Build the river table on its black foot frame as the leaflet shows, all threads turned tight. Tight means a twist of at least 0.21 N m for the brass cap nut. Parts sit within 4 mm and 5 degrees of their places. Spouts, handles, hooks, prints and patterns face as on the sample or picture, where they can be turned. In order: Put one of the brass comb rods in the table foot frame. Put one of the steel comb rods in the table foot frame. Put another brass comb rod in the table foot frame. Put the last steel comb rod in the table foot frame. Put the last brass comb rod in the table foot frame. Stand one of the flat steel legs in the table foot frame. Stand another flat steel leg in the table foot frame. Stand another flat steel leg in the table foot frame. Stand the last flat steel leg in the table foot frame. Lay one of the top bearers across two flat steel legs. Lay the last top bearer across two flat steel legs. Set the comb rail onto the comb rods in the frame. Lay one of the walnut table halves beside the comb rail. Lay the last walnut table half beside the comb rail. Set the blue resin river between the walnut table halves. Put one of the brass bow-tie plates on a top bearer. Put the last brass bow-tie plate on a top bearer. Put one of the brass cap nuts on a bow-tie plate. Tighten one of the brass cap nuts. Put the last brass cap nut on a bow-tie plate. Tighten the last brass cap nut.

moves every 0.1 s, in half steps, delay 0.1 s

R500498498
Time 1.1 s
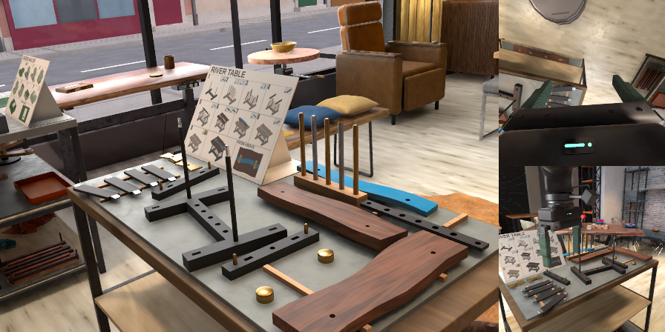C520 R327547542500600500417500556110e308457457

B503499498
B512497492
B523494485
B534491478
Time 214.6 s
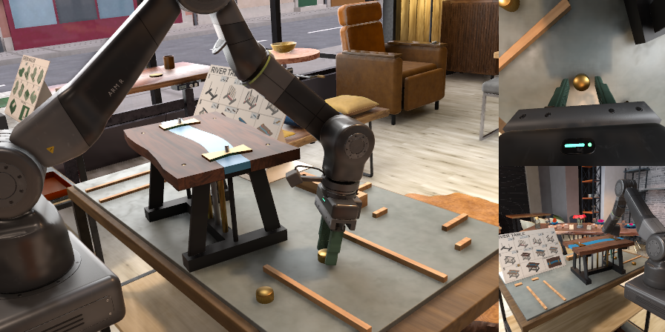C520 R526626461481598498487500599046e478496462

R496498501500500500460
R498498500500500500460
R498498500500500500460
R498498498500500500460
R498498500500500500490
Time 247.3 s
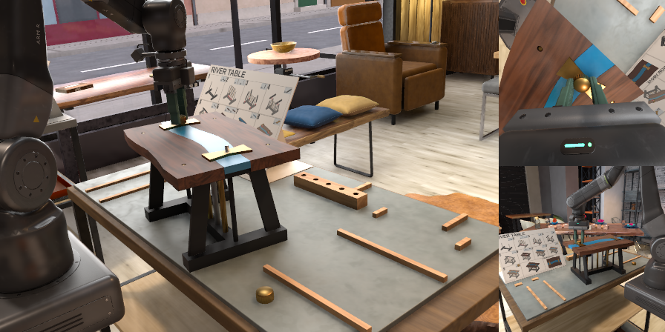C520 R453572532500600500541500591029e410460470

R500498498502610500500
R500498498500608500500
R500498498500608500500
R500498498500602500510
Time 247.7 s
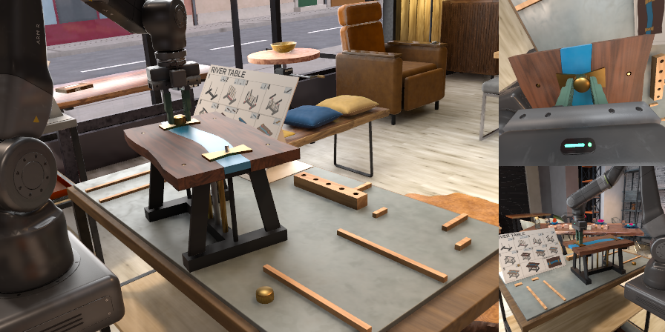C520 R453572532500600500595500531029e410460470

R500498498500564500509
R500498498500522500500
hold
R500500498500492500500
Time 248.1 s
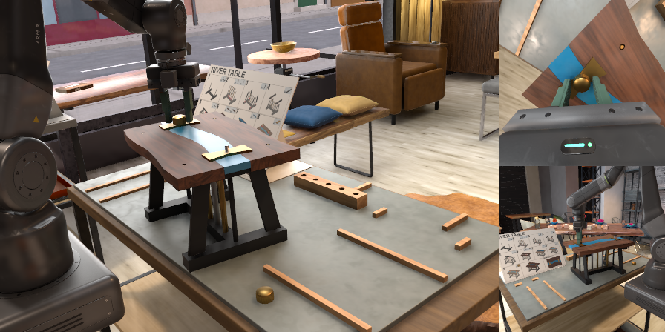C520 R453572532500600500598500482038e410460470

R500500498500456500500
R500500498500418500500
R500498498500400500500
R498498498500398500500
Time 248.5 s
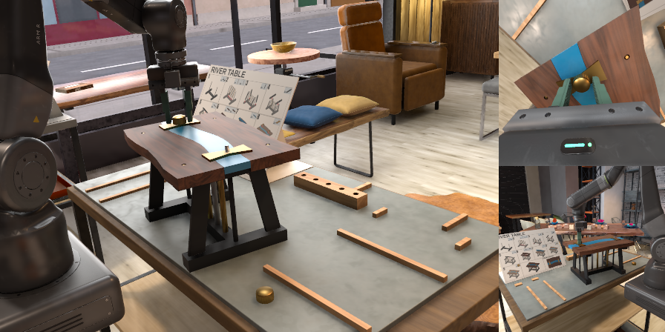C520 R453572532500600500599500515038e410460470

R498498498502398500500
R500500498500396500500
R502500498500396500500
R500500498500398500500
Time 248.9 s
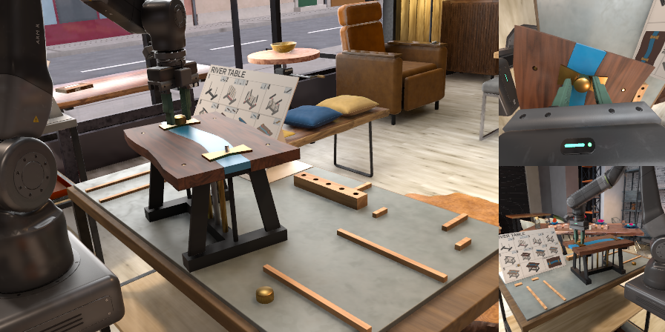C520 R453572532500600500551500586038e410460470

R500498498500398500500
R500498498500396500500
R500498498500396500500
R500500498500398500500
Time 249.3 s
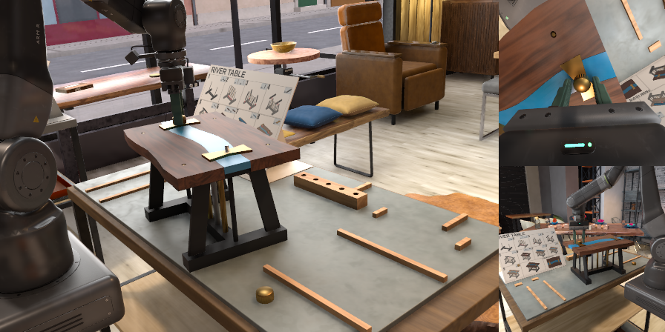C520 R453572532500600500475500597038e410460470

R500500498500398500500
R500498498500398500500
R500498498500398500500
R500498498500396500500
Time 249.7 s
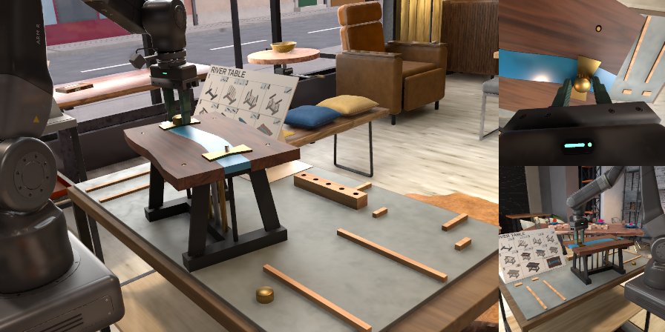C520 R453572532500600500414500551038e410460470

R500500498500396500500
R500500498500398500500
R500500498500398500500
R498498498500396500500
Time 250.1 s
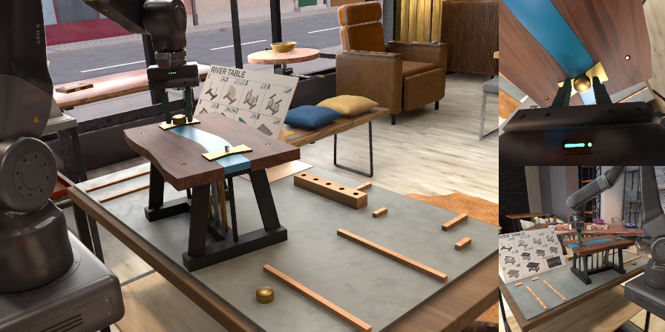C520 R453572532500600500401500485038e410460470

R498498498500396500500
R500498498502404500500
R500500498502442500500
R500500498500480500500
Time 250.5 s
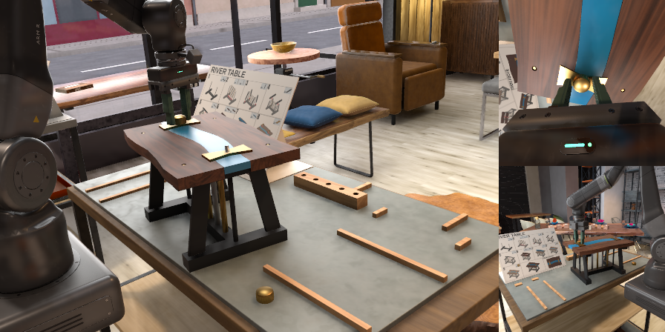C520 R453572532500600500444500417038e410460470

R500498498
R500498498500500500462
hold
hold
